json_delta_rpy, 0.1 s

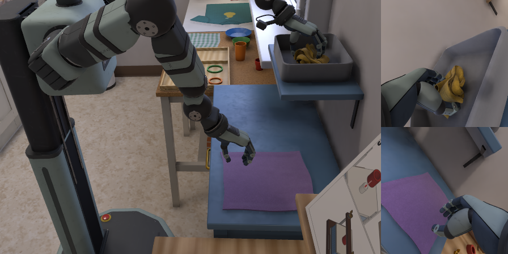R 480 -201 895, 1 0 -100, 100 5 1, 30, tips 12 18 104, 18 61 105, 3 61 106, -11 61 102. L 698 19 1087, 20 -9 -98, -87 44 -22, 51, tips 12 -8 104, 18 -71 105, 3 -71 105, -10 -71 102. Base. Camera 408 -991 1537, -5 83 -56, 100 2 -6

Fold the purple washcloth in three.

{"left": {"position": {"x": -0.4, "y": 0.2, "z": 8.4}, "grip": 0.62}}
